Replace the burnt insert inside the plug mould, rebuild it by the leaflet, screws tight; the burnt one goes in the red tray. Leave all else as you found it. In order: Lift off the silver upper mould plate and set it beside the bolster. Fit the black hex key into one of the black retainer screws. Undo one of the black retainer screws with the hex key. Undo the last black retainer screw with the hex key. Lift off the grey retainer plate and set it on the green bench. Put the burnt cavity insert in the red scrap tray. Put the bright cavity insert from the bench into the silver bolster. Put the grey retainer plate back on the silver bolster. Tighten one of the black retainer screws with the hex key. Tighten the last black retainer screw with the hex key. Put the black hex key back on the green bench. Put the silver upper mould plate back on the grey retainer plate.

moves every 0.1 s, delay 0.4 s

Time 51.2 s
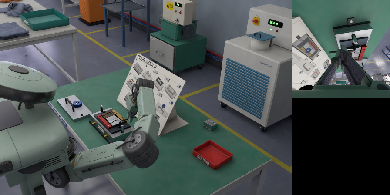C530 R480714577475589537412496452000e497671465

R500499500492485490500e508508527
R501499501492485491500
R500500501492485491500
R500500501491485491500
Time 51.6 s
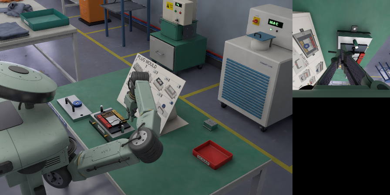C530 R480714577484596525424504435000e501675475

R500499500491485492500
R501499501491484493500e497495522
R500499500494474495500
R500500500497461497500
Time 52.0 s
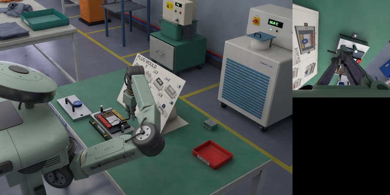C530 R481714577492599511440505420000e501674485

R500500500500452499500
R500501500500451500500e506513505
R500500500500450500500
R500500500500451500500
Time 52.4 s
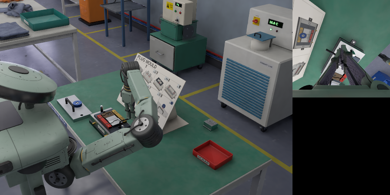C530 R481713577500600500469500405000e501674492

R500505500500466500500
R500511500500485500500
R500515500
R500516500
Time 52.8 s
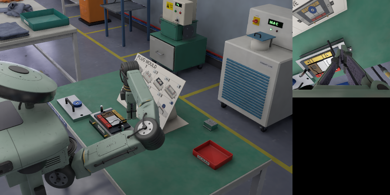C530 R481713577500600500537500407000e503680494

R499511500
hold
hold
R496500510
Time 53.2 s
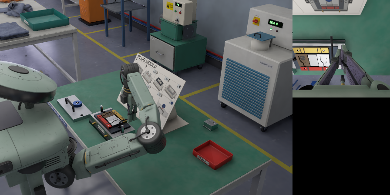C530 R481718577500600500557500418000e505684494

R490500519
R478500525
R467500523e493495530
R454500510e494496523
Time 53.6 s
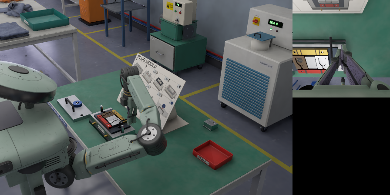C530 R481720577500600500556500417000e505684495

R448500492
R455499469
R474499454
R499500446
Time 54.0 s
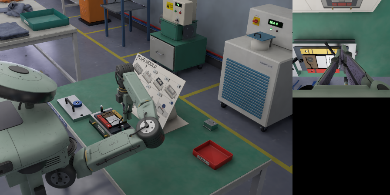C530 R471720586500600500556500417000e502682506

R522500450
R543500467e505510451
R554500488e500502465
R551500515
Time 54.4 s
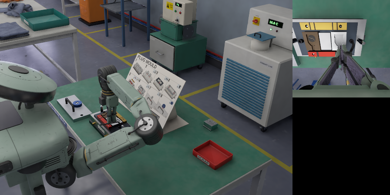C530 R455720573501600501556500417000e503681496

R541500536
R518501551
R495500554
R469500544
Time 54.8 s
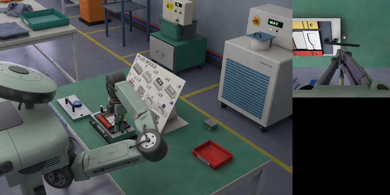C530 R472720563500600501556501417000e505683482

R453500527
R447500500e494493516
R451499477
R469500456
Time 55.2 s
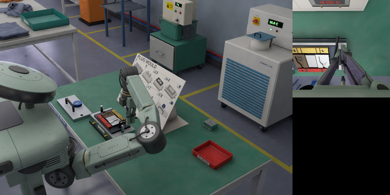C530 R477720582499600500556500417000e502680501

R491500446
R518500448
R538500461e509519452
R552500484e507520469
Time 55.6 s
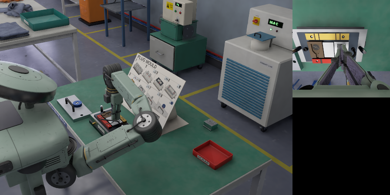C530 R457720580501600500556500417000e501677501

R554500508e505514493
R544500532e502505520
R526500548
R499501554
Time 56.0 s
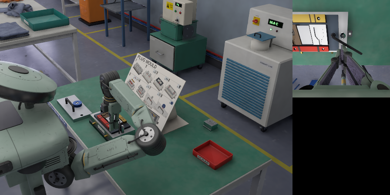C530 R465720562500600501556501417000e505683483

R476500549
R456500530
R447500508
R451499482e497493501
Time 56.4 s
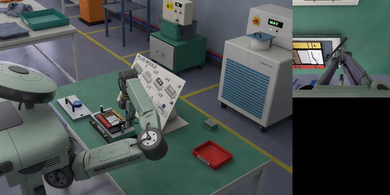C530 R480720576499600500556501417000e504684495

R464499461e503498481
R488500449
R510500446
R535500458
